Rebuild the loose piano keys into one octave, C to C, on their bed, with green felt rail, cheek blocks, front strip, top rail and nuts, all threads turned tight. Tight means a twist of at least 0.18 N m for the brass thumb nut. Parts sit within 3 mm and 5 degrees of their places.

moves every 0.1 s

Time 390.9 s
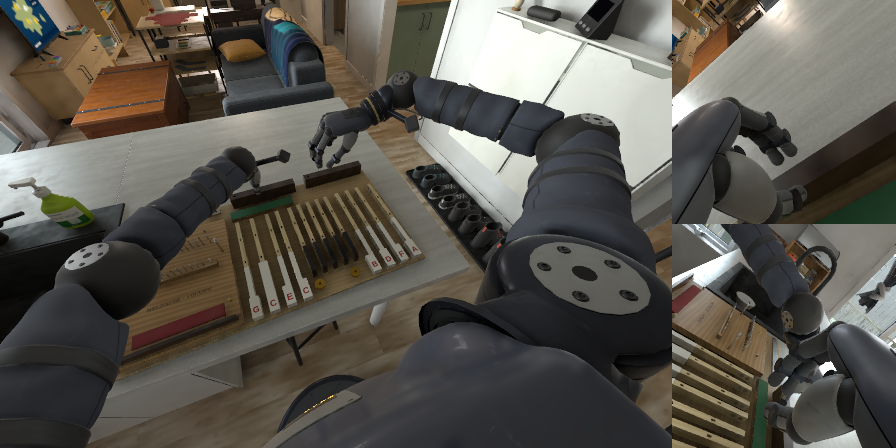C552 R495591368458590487414456473013t515533625i524561625m507561625r490541566l478539560e593557332 L441630389496599511536512408027t515474625i524432625m506432625r490460566l479461559e433569283

L502502504
L499501500500499500500
hold
L500500500
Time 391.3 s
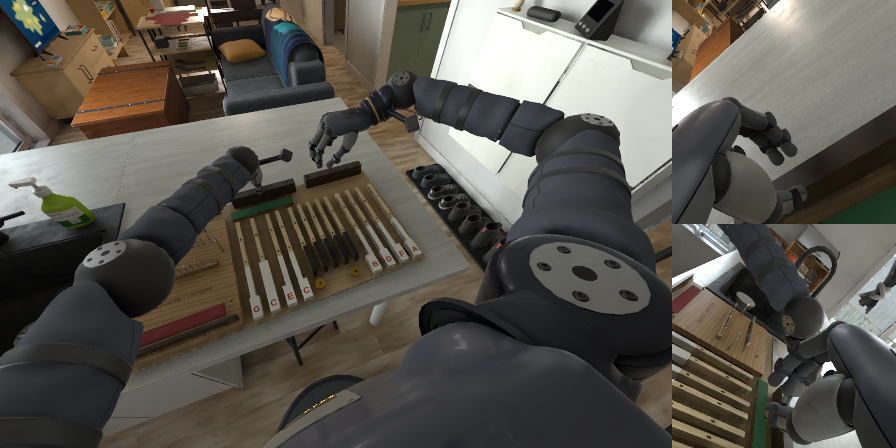C552 R495591368458590487414456473013t515533625i524561625m507561625r490541566l478539560e594557333 L442630390496599511538512408027t515474625i524432625m506432625r490460566l479461559e438569284

hold
hold
L499501500
L499503500
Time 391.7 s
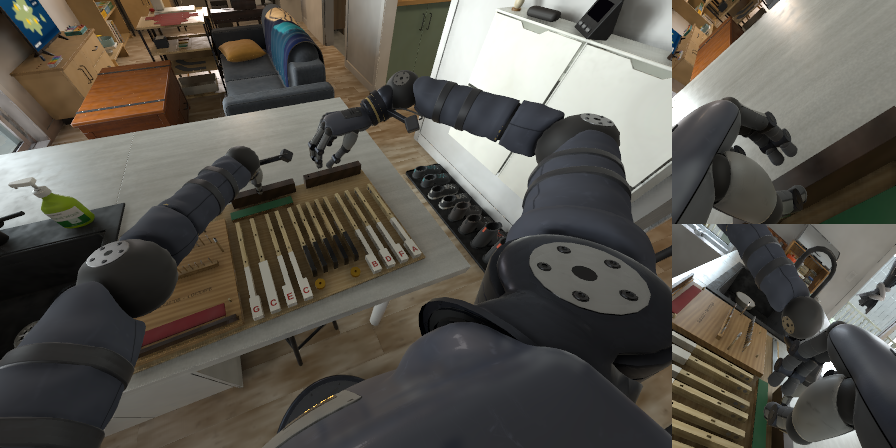C552 R495591368458590487414456473013t515533625i524561625m507561625r490541566l478539560e593557333 L442631390495599511538512408027t515474625i524432625m506432625r490460566l479461559e438569284

hold
hold
hold
L500495500
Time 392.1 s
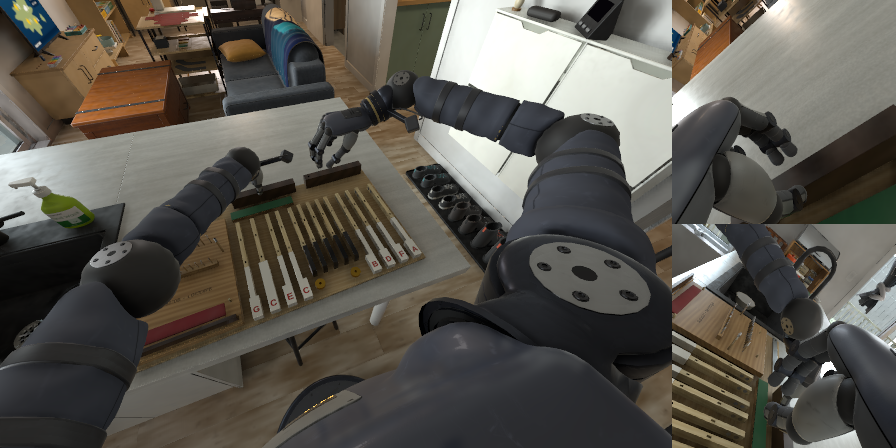C552 R495591368458590487414456473013t515533625i524561625m507561625r490541566l478539560e593557332 L442631390495599511538512408027t515474625i524432625m506432625r490460566l479461559e439570284

L500492499
L499494499
hold
hold
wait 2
